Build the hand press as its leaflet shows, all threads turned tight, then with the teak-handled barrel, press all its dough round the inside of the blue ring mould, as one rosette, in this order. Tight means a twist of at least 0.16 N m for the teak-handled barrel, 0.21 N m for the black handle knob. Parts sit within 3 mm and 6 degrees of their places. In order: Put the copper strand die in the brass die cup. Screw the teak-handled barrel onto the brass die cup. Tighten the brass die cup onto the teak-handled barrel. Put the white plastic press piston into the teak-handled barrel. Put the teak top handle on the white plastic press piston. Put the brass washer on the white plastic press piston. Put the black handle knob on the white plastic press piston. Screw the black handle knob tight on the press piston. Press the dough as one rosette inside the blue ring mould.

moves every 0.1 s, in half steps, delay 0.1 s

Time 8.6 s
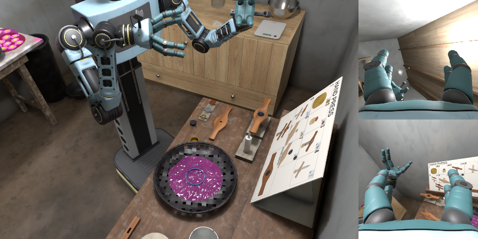C546 R493606443600507507504536407112t519434631i519566631m481566631r481434631e419676437 L553601473507427432559448561112t519566631i519434631m481434631r481566631e511686560

L601636510438622743500
L581676493428616744500
L550706479424606744500e408526512
L519728476423590737500e411518519
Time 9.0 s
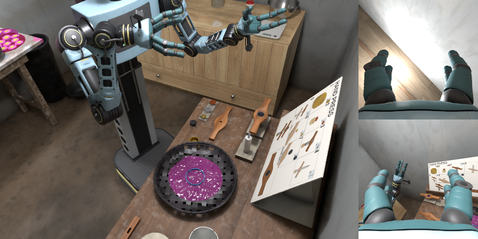C546 R493606443600507507504536407112t519434631i519566631m481566631r481434631e420676437 L569626473554448433571570503112t519566631i519434631m481434631r481566631e497691562

L496740491431562725500e417510529
L482746517444536712500e420506535
L468740541458512695500e425500539
L453722558468496675500e432496538
